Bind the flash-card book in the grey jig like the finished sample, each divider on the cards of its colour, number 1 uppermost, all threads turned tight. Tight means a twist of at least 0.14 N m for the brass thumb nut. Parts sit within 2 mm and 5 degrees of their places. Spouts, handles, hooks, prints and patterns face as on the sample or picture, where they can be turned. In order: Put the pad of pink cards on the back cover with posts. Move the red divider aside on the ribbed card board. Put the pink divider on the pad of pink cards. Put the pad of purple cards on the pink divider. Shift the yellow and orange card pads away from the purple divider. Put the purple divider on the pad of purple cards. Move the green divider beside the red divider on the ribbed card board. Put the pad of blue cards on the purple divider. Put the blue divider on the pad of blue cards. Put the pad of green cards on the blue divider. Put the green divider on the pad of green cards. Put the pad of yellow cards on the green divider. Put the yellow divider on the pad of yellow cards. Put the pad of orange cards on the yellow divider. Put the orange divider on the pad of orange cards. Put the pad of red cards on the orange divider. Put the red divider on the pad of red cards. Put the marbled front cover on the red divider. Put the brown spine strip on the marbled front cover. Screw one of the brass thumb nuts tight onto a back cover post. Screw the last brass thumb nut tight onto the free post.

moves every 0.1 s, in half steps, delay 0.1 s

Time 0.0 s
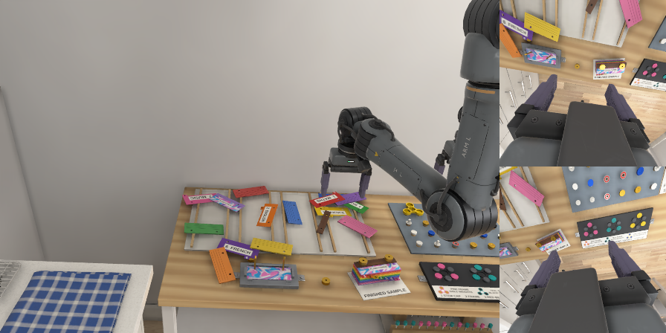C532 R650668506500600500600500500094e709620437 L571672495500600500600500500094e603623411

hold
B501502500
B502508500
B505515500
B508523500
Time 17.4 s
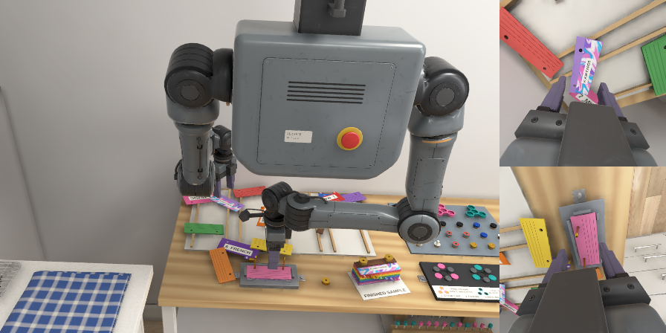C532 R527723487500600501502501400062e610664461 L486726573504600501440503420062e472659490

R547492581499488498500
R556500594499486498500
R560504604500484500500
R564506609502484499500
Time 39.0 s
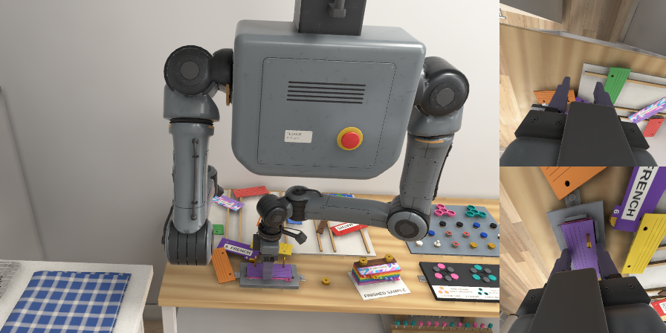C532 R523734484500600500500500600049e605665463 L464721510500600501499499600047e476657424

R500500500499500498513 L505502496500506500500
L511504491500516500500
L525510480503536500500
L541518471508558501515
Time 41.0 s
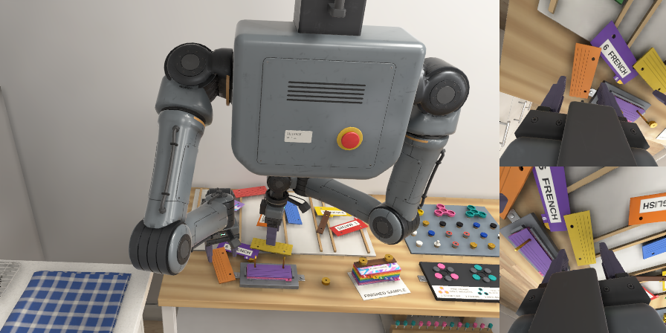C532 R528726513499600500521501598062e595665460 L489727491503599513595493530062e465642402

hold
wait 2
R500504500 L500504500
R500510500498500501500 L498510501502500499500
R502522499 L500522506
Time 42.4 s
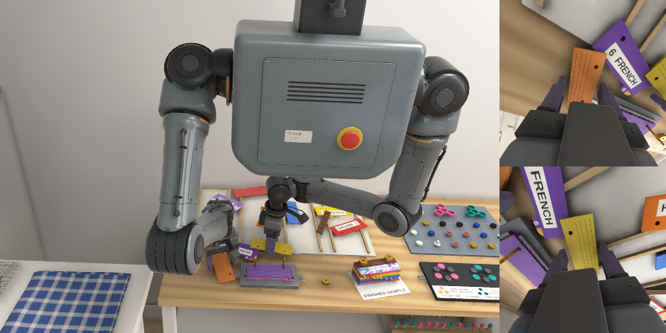C532 R527735513498600499521502598062e599665467 L489738493503599514595493530062e471645405

R500500500
hold
hold
hold
R500500500500500500495
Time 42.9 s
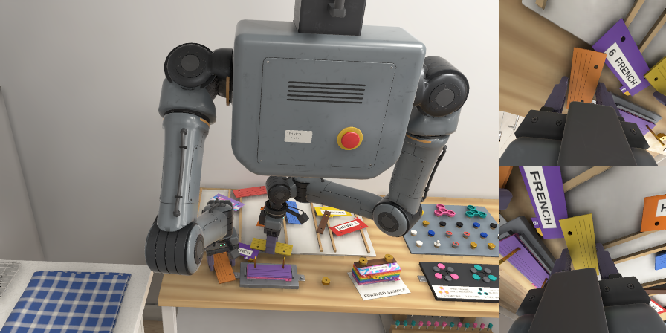C532 R527735513498600499521502598050e599665467 L489738493503599514595493530049e471645405

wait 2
R500496500500500500504 L500496500500500500495
R500490500 L500490500
R499474498 L502476499
R499460498 L500462500e478492493
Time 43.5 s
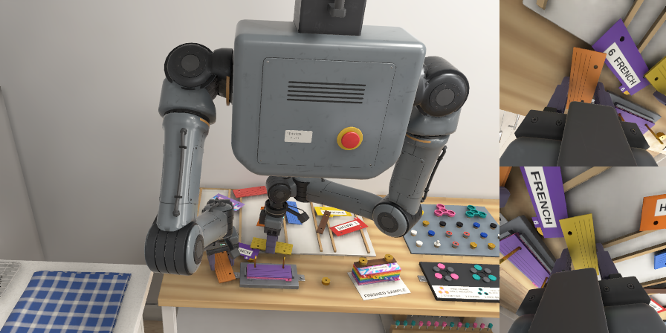C532 R527734513498600499521502598049e598665465 L489736492503599514595493530049e471644404

R499450498 L499446498
R498448501 L499436498
R500460500 L500438500
R503476500 L498448501
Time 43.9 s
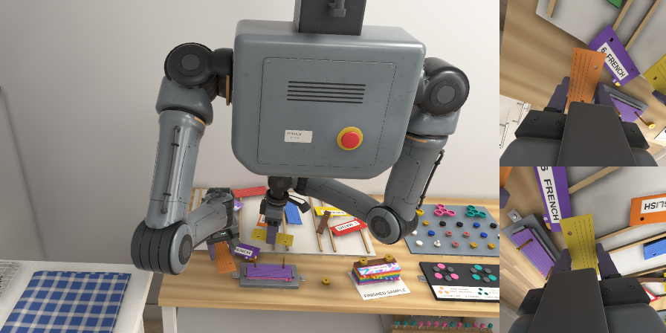C532 R527724513498600499521502598049e593665458 L489726492503599514595493530049e465642403

R505494503 L498466501
R511508506500500500505 L494484500497500500500
R525526513500500497500 L482506497489500502500
R534540518 L469526492484500503500
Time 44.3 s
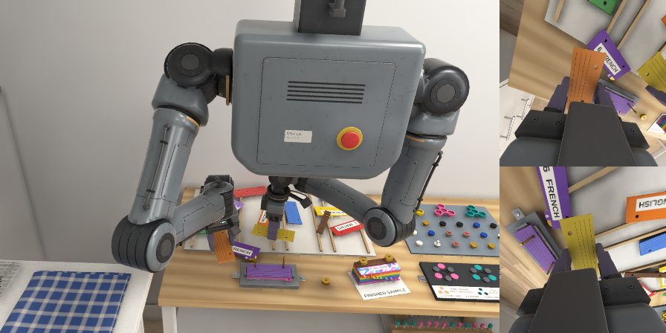C532 R528722513498600499521502598049e592665456 L489718492503599513595493530049e458642404

R529550517502500499500 L468546494484500503500
R522550510 L475560490487498503500
R511540504 L485566495491500502500
R501526502 L492564499
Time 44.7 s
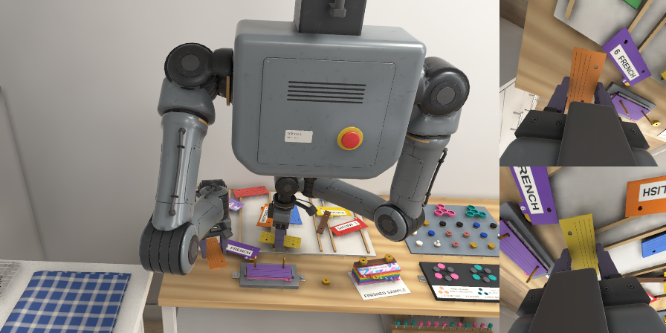C532 R535732516500600499521501598049e600665463 L483727491501600502595499531049e470645405

L500554500
R500502500 L500540500
L500522500
R499500498502500499500 L498508501
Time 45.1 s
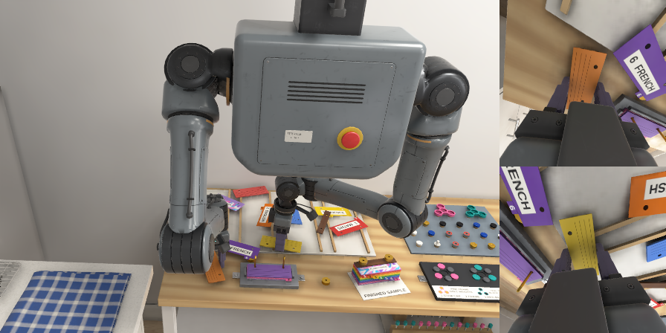C532 R535736516499600499521501598049e602665466 L482740490501600500595499531049e477648408

R500500500 L498502501
hold
hold
hold
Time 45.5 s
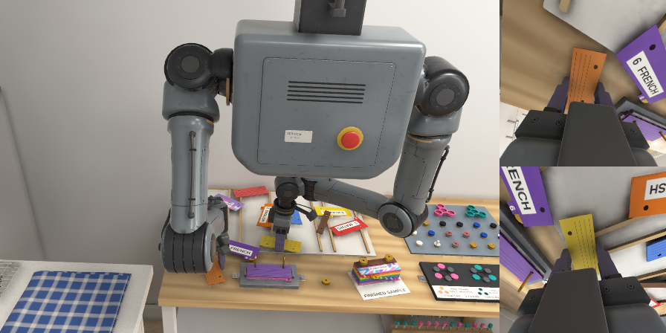C532 R535736516500600500521500598049e602665466 L482740491500600500595500531049e477648409

hold
hold
hold
R500502500500500500513 L500500500500500500513
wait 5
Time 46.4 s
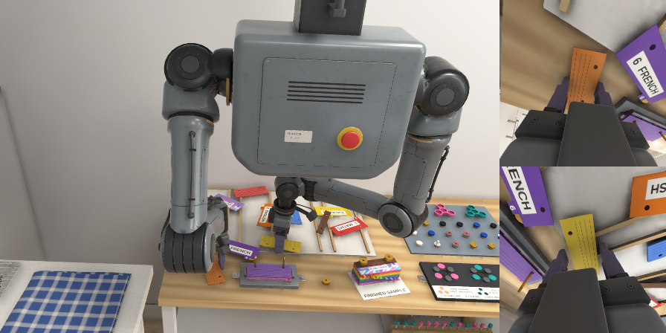C532 R535736516500600500521500598062e602665466 L482740490500600500595500531049e477648409

hold
hold
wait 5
R500498500
R500492500 L500494500
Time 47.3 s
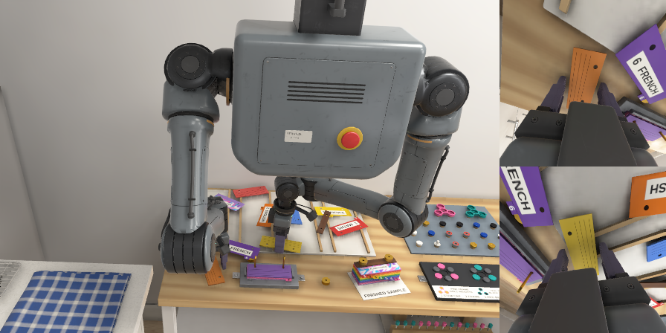C532 R535736516500600500521500598062e602665466 L482740491500600500595500531062e477648408

R500482500 L500482500
R503470503500502500500 L501468502500504500500
R512460511 L503454503501512502500
R527462522500506500500 L505450509501528502500
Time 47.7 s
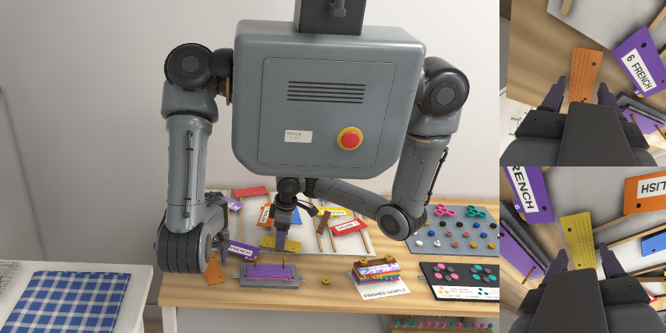C532 R536731517500600500522500598062e601665463 L482735491500600500596500529062e475647408

R546474537500510500500 L509454516500548500500
R566484551500512500500 L514468525503568500500
R582494563502516499500 L518484529503584500500
R591498570502518499500 L519494531501592502500
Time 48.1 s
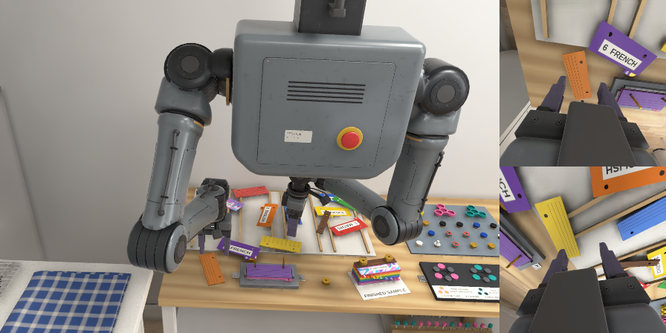C532 R547725526499600500529500596062e596665457 L484726495500600502599500487062e462647409

R597500574500518497500 L519498534503594503500
R597500577500520500500 L519500534503596503500
R596498576500520500500 L521500532503598503500
R599498576502518499500 L521500532503596503500
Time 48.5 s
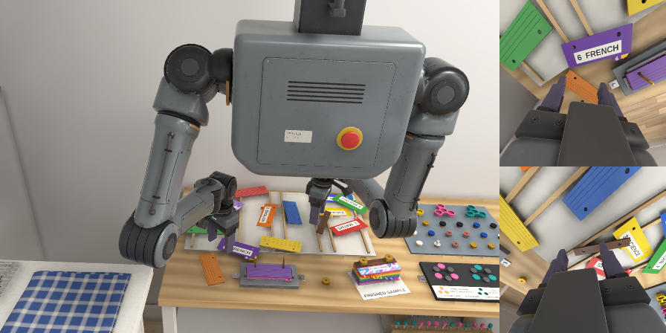C532 R571726544500600500545500590062e595665464 L489726503499600504557504418062e456652419

R599500576502518499500 L521500532503594503500
R599500576502520499500 L519500531503590503500
R594498574502520499500 L517500528501582504500
R589498568502518499500e540484566 L513500521501566504500
